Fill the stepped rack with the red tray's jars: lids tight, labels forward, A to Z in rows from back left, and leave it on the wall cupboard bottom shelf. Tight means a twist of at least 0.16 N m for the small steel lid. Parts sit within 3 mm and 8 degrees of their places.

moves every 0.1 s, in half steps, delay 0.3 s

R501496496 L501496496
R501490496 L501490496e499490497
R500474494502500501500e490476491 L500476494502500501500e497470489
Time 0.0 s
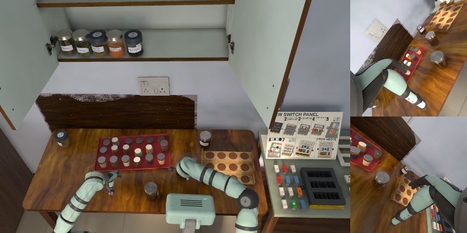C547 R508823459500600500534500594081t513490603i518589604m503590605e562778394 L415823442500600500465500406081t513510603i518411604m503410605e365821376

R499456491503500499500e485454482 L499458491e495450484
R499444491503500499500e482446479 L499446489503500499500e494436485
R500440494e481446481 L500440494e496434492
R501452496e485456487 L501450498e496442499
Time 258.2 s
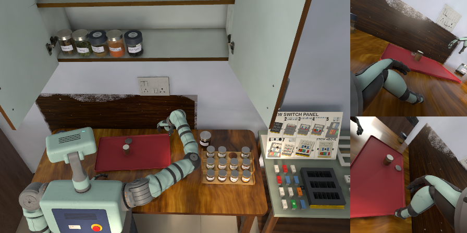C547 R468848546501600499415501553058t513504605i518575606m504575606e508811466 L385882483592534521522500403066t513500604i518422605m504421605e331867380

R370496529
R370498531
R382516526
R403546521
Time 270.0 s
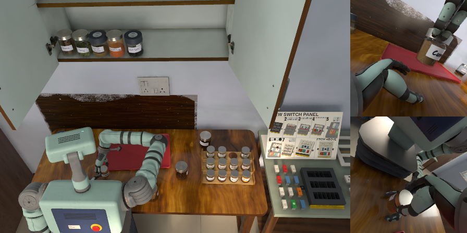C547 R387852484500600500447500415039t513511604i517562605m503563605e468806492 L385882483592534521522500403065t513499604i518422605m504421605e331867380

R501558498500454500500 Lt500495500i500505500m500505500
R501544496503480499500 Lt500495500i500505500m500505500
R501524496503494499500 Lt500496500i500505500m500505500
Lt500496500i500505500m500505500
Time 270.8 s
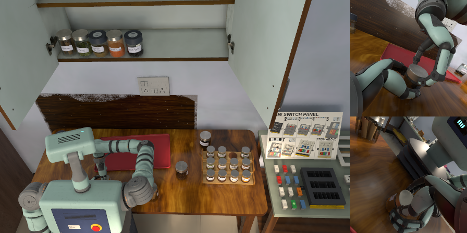C547 R387873482500600500514500401039t512511604i517562605m503563605e450818492 L385882483592534521522500403043t513488604i518433605m504433605e331867380

hold
Lt502472492i500519496m500510498
Re497488503
Re493466508
Re491452510
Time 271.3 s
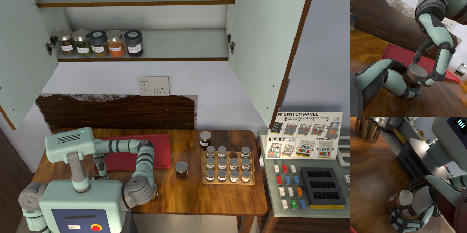C547 R387873482500600500514500401039t512511604i517562605m503563605e450818492 L385882483592534521522500403041t513487605i517434605m503433605e331867380

Re489452509
hold
hold
R501498498500504500500t503528494m501490497
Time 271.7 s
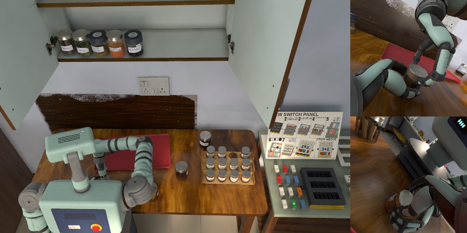C547 R386873482500600500514500401039t512511604i517562605m503563605e448811493 L385882483592534521522500403040t513487604i518434605m503433605e331867380

R501500498500524500500
R501500498500548500500e538502500
R501500498502570501500
R499500497502586501500
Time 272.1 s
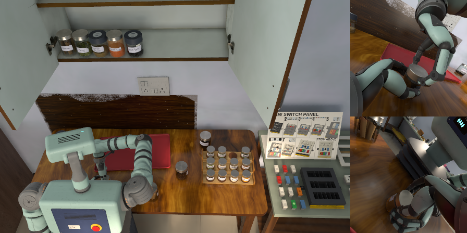C547 R387873482500600500513500401039t512511604i517562605m503563605e448808494 L385882483592534521522500403040t513487604i518434605m503433605e331867380

R501500498500592500500
R501500498499592502500e570490487
R501500498499594502500
R501502498500594500500t504529493
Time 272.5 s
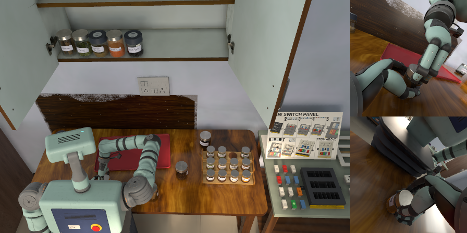C547 R386874482501600501464501407039t512511604i518562605m504563604e459808493 L385882483592534521522500402040t513487604i518434605m503433605e331867380

R500502500502588501500
R501502498500580500500e518476496
R501502496497580501500e534542486
R499502496499586502500
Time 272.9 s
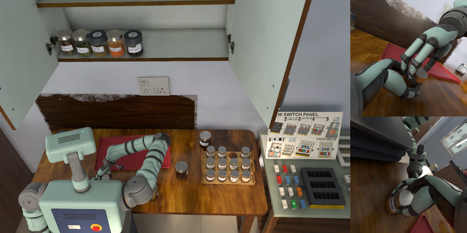C547 R386874482501600501408501460039t512511604i518562605m504563604e472802491 L385882483592534521522500402040t513486604i518434605m503433605e331867380

R500502500502594501500
R500502500502596501500
R498502499502596501500
R498502499502596501500t507528494m500488497
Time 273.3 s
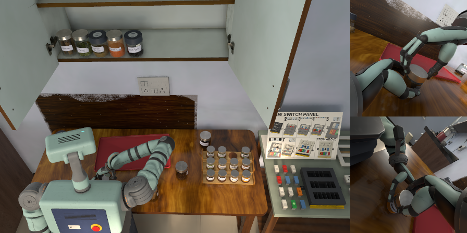C547 R385874482501600499402501522039t511512604i518562605m504564604e477807489 L386882483592534521522500402040t513487604i518434605m504433605e331867380

R499502502502570501500
R500502500502532501500t511528494
hold
Rt514529493i498483496
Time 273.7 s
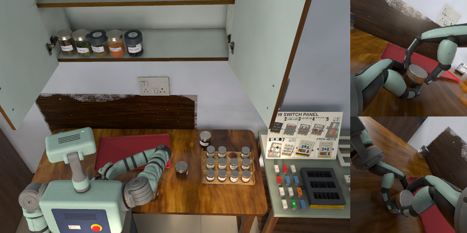C547 R385874482500600500434500575039t508512604i518562605m505565605e472823487 L386882482592534520522500402040t512487604i518434605m504433605e331867380

Lt503473493i498518496
R503500499t515525495i498486497m499489497 Lt501487498i499509499m500505499
R503498499t516522496i497487497m499490497 Lt500501500i501500500m500499500
Rt515519497i497488498 Li501499500
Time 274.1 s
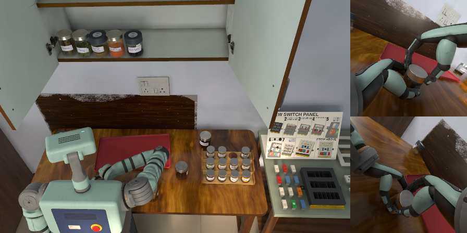C547 R385874482499600500444499583039t507512604i519562605m504565605e469825487 L386882483592534520521499402040t512487604i519434606m504433605e330867380

Rt512518497i498490498m500492498 Lt500501500i500498500m500498500
R498488499500504500500t505517497 Lt501500500i500497500m500497500
R498472499t500516498i500490498m501495499 Lt501500500i500496500m500496500
R499444497500506500500t497515498 Lt501507500i500492500m500491500
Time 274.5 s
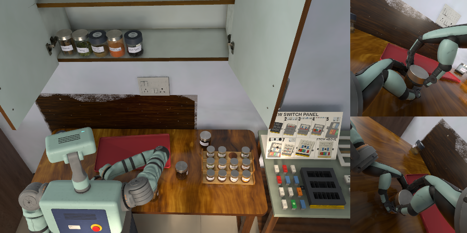C547 R385874482500600500444500583039t517511605i517563605m503562604e469825487 L385882482592534520522500402045t511491604i519433606m504432606e330867380

R499412497500510500500t496514498i500490498 Lt501512500i499490500m500490500
R499388497500512500500m500496499 Lm500493500
R499374497500514500500t497514498i500491498 Lt500504500m500498500
R515376507500516500500 Lt500499500i500499500
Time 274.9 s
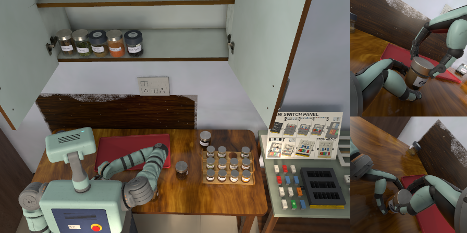C547 R385868483500600500446500584039t519511604i517563605m503562604e468822488 L385882483592534521522500402053t512493604i519429606m504428606e331867380

R535386522501518498500
R565420540501518498500t498514499m501495499 Lt500498500
R592462560498518499500
R608488569498518499500
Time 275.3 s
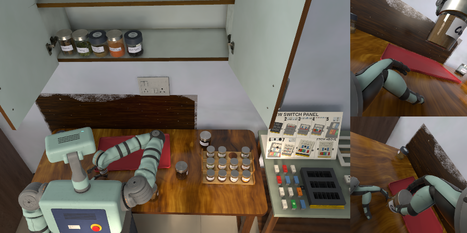C547 R387840484500600500457499590040t516510604i517563605m503563604e465799493 L385882483592534521522500403068t513501604i518421606m503421606e331867380

R613496573500518500500
R612496570502518501500e599526429
R611496566503518499500
R615498561501518498500
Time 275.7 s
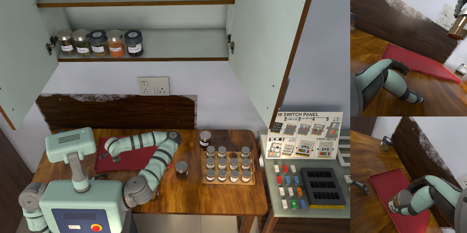C547 R408832498500600499469501595040t515510605i518563605m503563605e486792485 L385882483592534521522500403066t513500604i518421606m503421606e331867380

R618498551501518498500t499514498i499492499
R622496546503518499500
R623496541501518498500
R622496538501518498500
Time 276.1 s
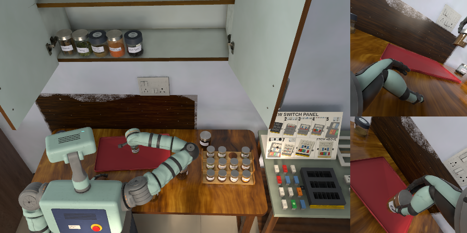C547 R434832512499600499482501598040t514510605i518563605m503563605e507796468 L385882483592534521522500403066t513500604i518421606m503421606e330867380

R622498538500518500500
R624496532500518500500
R627496523503518499500
R628496513503516499500
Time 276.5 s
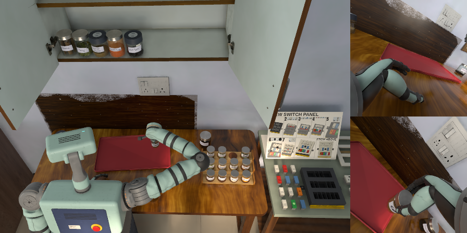C547 R458832521500600500494500600040t514510605i517563605m503563605e518792451 L385882483592534521522500403066t513500604i518421606m503421606e330867380

R629496505501516498500
R628494502501518498500t498514498
R628496502501518498500
R629496498501518498500
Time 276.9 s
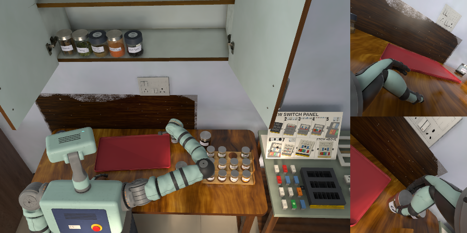C547 R490832527499600500509500600040t514510605i517563605m503563605e522787438 L385882483592534521522500403066t513500604i518421606m503421606e330867380

R628496494501518498500
R626496483501518498500
R625496474501518498500
R624494469501518498500t501514498
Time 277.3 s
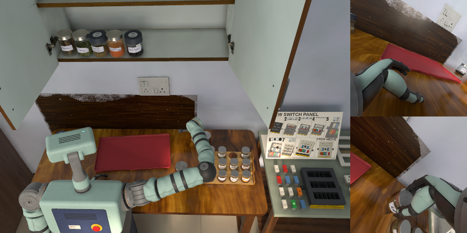C547 R516832527499600500520500598040t512510605i517563605m503563605e523783431 L385882483592534521522500403066t513500604i518421606m503421606e330867380

R624496467500518500500
R622500469498518499500
R615504471499516497500
R588516476501512498500
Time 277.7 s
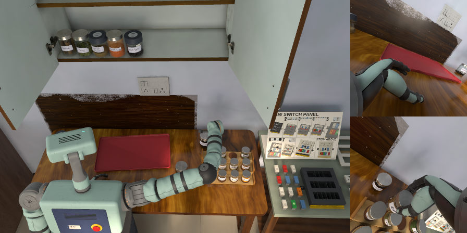C547 R549832522499600501535500594040t512510605i517563605m503563605e523782429 L385882483592534521522500403066t513500604i518421606m503421606e330867380

R551530485501508498500
R521528492499506497500
hold
hold
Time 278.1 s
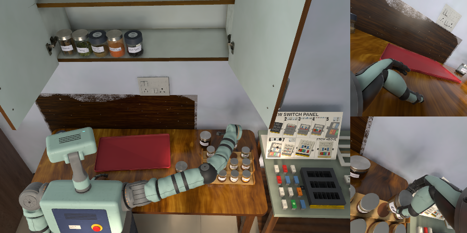C547 R572835517499600501544500590040t512510604i517563605m503563605e524788432 L385882483592534521522500403066t513500604i518421606m503421606e330867380

R496496499
Rt502514499i500492499
hold
hold
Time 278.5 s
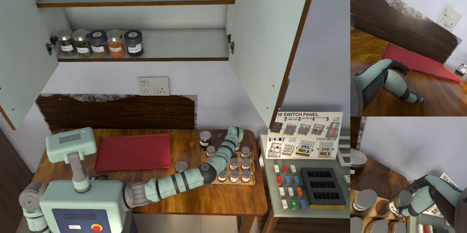C547 R573838516500600500546500589040t512510604i517563605m503563605e524790433 L385882483592534521522500403066t513500604i518421606m503421606e330867380

hold
R494494498
hold
R496494499
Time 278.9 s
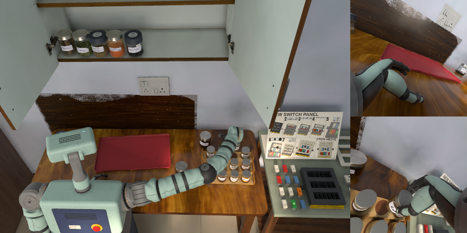C547 R573838516500600500546500589040t513510605i517563606m503563605e524790434 L385882483592534521522500403066t513500604i518421606m503421606e330867380

hold
hold
R496512499500492500500
R497534501500482500500
R497552501502476501500
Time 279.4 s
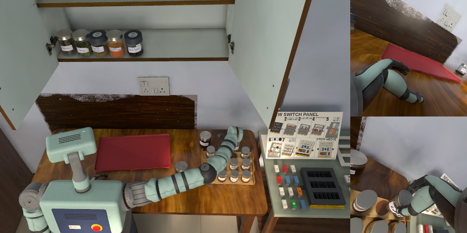C547 R573838516500600500546500589040t513510605i517563606m503563605e524790434 L385882483592534521522500403066t513500604i518421606m503421606e330867380

R497562501502472501500
R498552499500480500500
R496538499t500511499i500494499m500496499e497520516
R497526497500498500500t500504500i500498500m500499500
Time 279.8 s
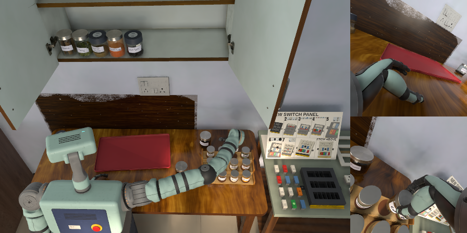C547 R573844517500600500538500593040t513510605i517563606m503563605e524795435 L385882483592534521522500403066t513500604i518421606m503421606e330867380

R497514497t500499500i500501500m500501500
R497506497t500499500i500501500m500501500
Rt500498500i500502500m500502500
R498498499t500498500i500503500m500503500
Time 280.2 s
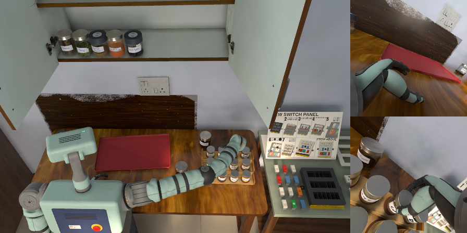C547 R573856517499600500526500596041t513510605i518563606m503563605e523801438 L385882483592534521522500403066t513500604i518421606m503421606e330867380

Rt500495500i500507500m500506500
Rt500494499i500510499m500508500
R497494497t500496499m500507500
Rt500499500i500504500
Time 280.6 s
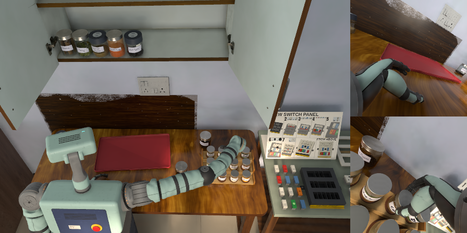C547 R573857517499600500526500597045t513508605i518565606m503565605e523802439 L385882483592534521522500403066t513500604i518421606m503421606e330867380

Rt500501500i500501500
hold
hold
R499474496 L497476508e505506510
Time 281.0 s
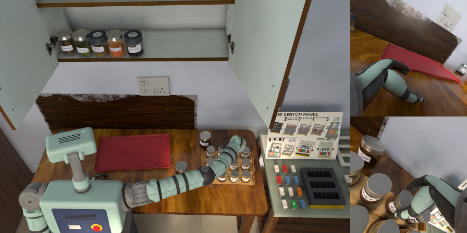C547 R573858517499600500526500597059t513502604i518574605m503574605e523802439 L385882483592534521522500403066t513500604i518421606m503421606e330867380

R502452486501498498500t500504500i500497500m500497500 L498450518t500497500i500501500m500502500e506512521
R512442458500488500500t500509500i500491500m500492500 L500430532t500491500i500507500m500508500e501520540
R524444426500480500500t500513500i500488500m500488500 L500416544t500488500i500510500m500511500e493528567
R533460408500478500500t500512500i500488500m500488500 L501416555t500488500i500510500m500512500e484534592
R534474402500476500500t500511500i500488500m500488500e506500464 L501422559t500489500i500510500m500512500e477532608
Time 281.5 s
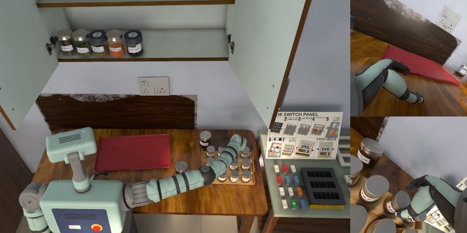C547 R573853516500600500526500597057t513504604i518574605m503574605e524799437 L385877485592534521522500402065t513499604i518421606m503422606e331868382

R527484418500480500500t500510500i500490500m500490500e504512474 L501438553t500490500i500511500m500513500e475522601
R518490440499488502500i500495500m500495500e502512486 L499454542t500491500i500513500m500511500e483510578
R509492467t500503500i500497500m500497500 L499474523t500491500i500507499m500506499e492504544
R501496485500498500500t500499500 Lt500497500i500507499m500504499
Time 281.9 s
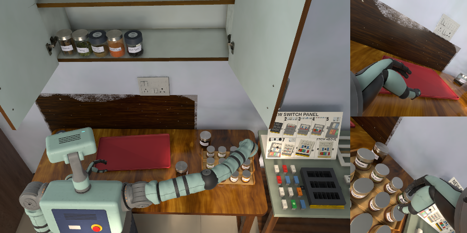C547 R580844498500600501509499600029t513518604i518560605m503560605e525795428 L386860497592534521522500402039t513486605i518433606m504435606e327875401

Rt500504499i500496499m500498500 Lt500496500
Rt500501500i500499500m500499500 Lt500499499
Rt500505499i500497499m500498499 Lt499499500
Rt500500501i500501500m501500500 Lt500497499
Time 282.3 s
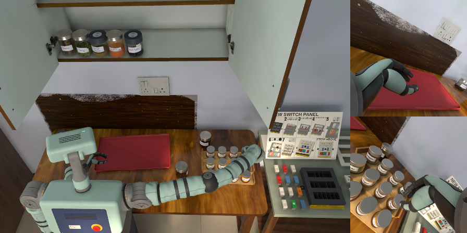C547 R583844491500600501503499600018t513524605i518554605m503554605e526796426 L386854503592534521522500403019t513476605i518445605m504446605e324876412

Rm500501500 Lt500493498i499503499m500502499
Rm500501501 Lt500499500i499500500m500500501
Lt500497500i500502500m500501500
Lt500503502i500498501m500499501
Lt500502501m500499500
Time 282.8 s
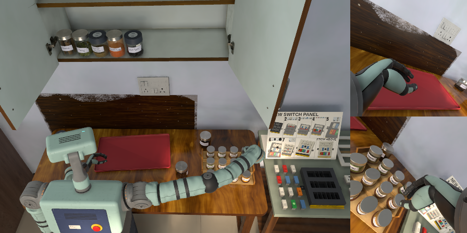C547 R583844491500600501503499600014t513526605i518552605m504553605e526796425 L386854503592534521522500403013t513473604i518448605m504447605e324876412

R497496497t500500499
R486496498 L494490498e491500508
R463494503e501470465 L489480496t500501500e475498519
R448490506e498454461 L487474496e469496523
R441490508500500500500e493452470 L487478496e474496521
R440494510e494468473 L491482497e482498515
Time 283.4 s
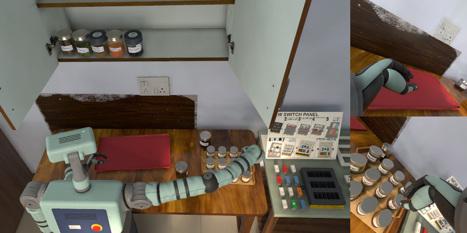C547 R583844491500600501504499600015t513526605i518553605m503554606e526795424 L386854503592534521522500403014t513474605i517447605m504447605e323876412

R441498508e500490468 L492482497
R434494508e502500463 L493480496
R407488514e503504459 L489474494
R381486522e501506460 L487474496
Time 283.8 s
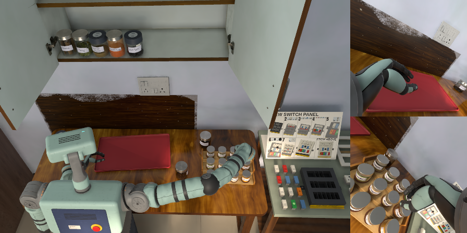C547 R571843493500600500504500600015t513526604i518553605m503553606e525785417 L383849502592534521522500403015t513474605i517447605m504447605e318875416

R370484524e500504475 L491484497
R370486524e501504492
R372488525e500498506
R372490525
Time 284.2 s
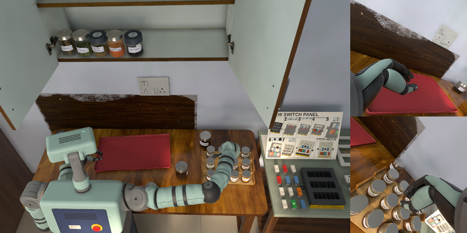C547 R551842497501600500504500600015t513526604i518553605m503553606e525786407 L382844501592534521522500403015t513474605i517447605m504447605e316875419

R372490525
R372488525
R377490523
R390490521
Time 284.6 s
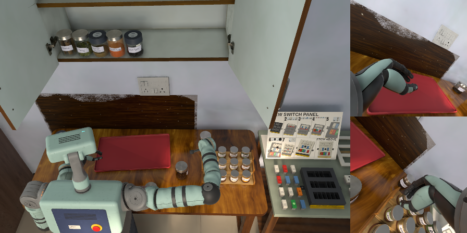C547 R523840503501600500504500600015t513526604i518553605m503553606e525785407 L381844501592534521522500403015t513474605i517447605m504447605e316875419

R415492514
R444494509
R473496504
hold
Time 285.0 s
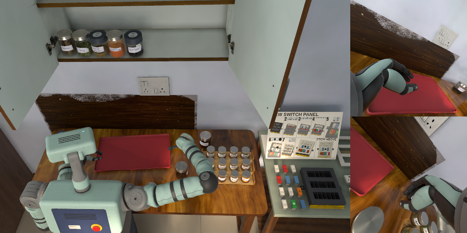C547 R497839508501600500504500600015t513526604i518553605m503553606e523779418 L381844501592534521522500403015t513474605i517447605m504447605e317875419

R499496497
hold
R499496497
hold
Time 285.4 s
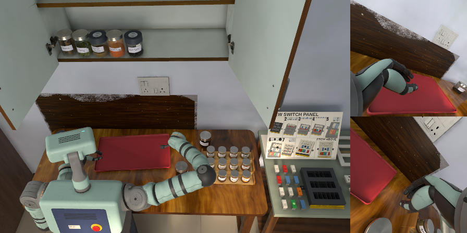C547 R489839510500600500504500600015t513526604i518553605m503553606e522777422 L381844501592534521522500403015t513474605i517447605m504447605e317875419

hold
R501496498
hold
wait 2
B499498500
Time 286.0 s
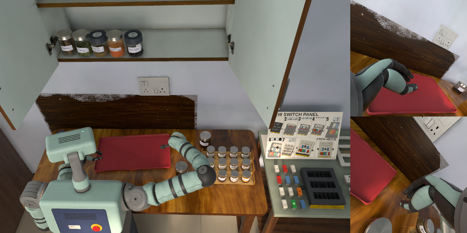C547 R490839510500600500504500600015t513526604i518553605m503553606e522777422 L381844501592534521522500403015t513474605i517447605m504447605e317875419

B498493500
B497486500
R503498497 B495480499
B493473499
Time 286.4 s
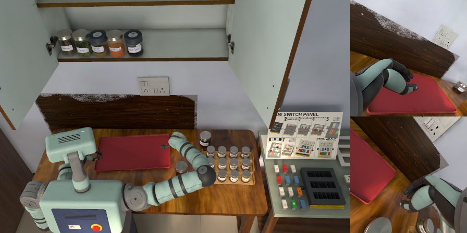C547 R490838510500600500504500600015t513526604i518553605m503553606e522777422 L382844501592534521522500403015t513474605i517447605m504447605e317875419

B492467499
B490462499
L501498498 B488456499
B487451499
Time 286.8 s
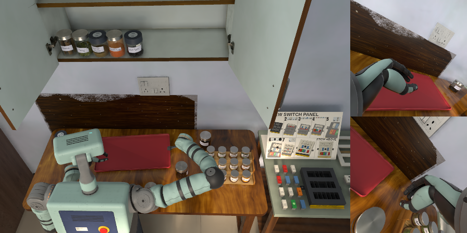C547 R498838507500600500504500600015t513526604i518553605m503553606e531777419 L390844499592534521522500402015t513474605i517447605m504447605e326875416

B487447499
B486443499
B484439498
B483437498
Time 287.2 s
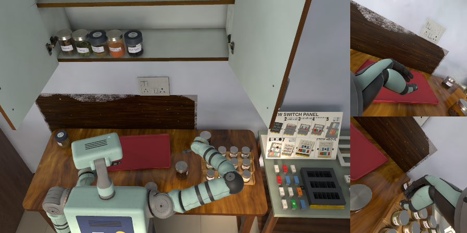C547 R521838500500600500504500600015t513526604i518553605m503553606e550777413 L412844492592534520522500402015t513474605i517447605m504447605e344875411

B483435498
B483432499
B483432499
B482432498
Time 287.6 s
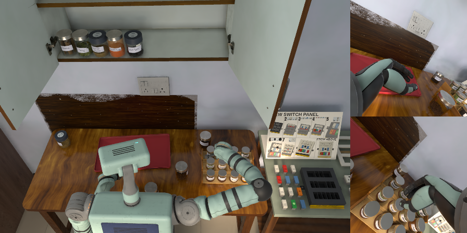C547 R548838491500600500505500600015t513526604i518553605m503553606e576777404 L440844484592534520521500402015t513474605i517447605m504447605e371875403

B482431498
B483433498
B483435498
B484437499
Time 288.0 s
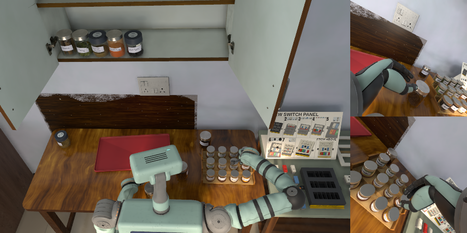C547 R575839483500600500505500600015t513526604i518553605m503553606e606777394 L467844476592534519521500402015t513474605i517447605m504447605e401875394

B485439499
B485442498
B486447498
B487451499
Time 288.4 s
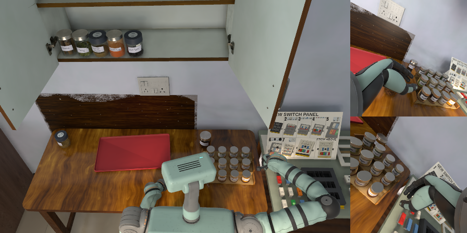C547 R605839473500600500506500600015t513526604i518553605m503553606e635777385 L497844467592534519520500402015t513474605i517447605m504447605e430875386

B488456499
B490461499
B492467499
B493473500
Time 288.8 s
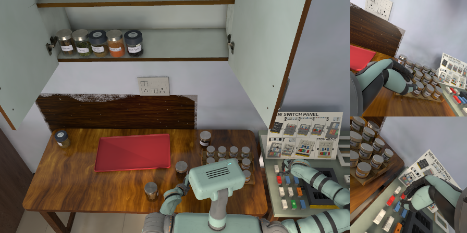C547 R632839464500600500506500600015t513526604i518553605m503553606e659777377 L524844459592534519520500402015t513474605i517447605m504447605e454875378

B495479500
B496486500
B498493500
hold
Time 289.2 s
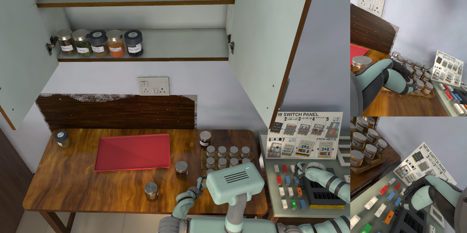C547 R645839460500600500506500600015t513526604i518553605m503553606e674777372 L536844455592534518520500402015t513474605i517447605m504447605e469875374

hold
hold
hold
hold
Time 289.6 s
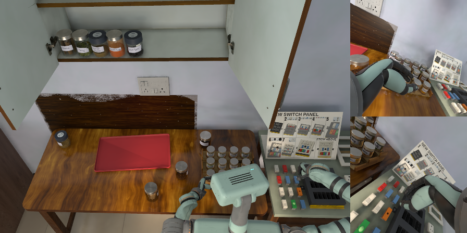C547 R648838459500600501506499600015t513526604i518553605m503553606e678776370 L540844453592534518520500402015t513474605i517447605m504447605e473875373

hold
hold
hold
R499492497 L499492497
